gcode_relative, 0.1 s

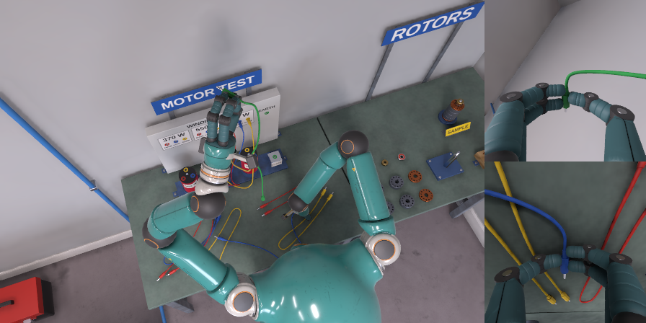R 360 -104 5, 16 -17 -97, 93 34 9, 5, tips 0 -13 129, 12 9 130, -12 10 130. L 349 120 949, 57 -46 68, 52 -44 -73, 4, tips 0 12 130, 12 -7 130, -12 -10 131. Base. Camera -72 202 1548, 42 -9 -90, -30 -95 -5

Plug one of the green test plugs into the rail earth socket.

T1 G91 G1 X-0.1 Y-0.5 Z-1.6 A0.0 B0.0 C0.0 S0.0
T2 G91 G1 X0.0 Y0.0 Z0.0 A0.0 B0.0 C0.0 S0.0
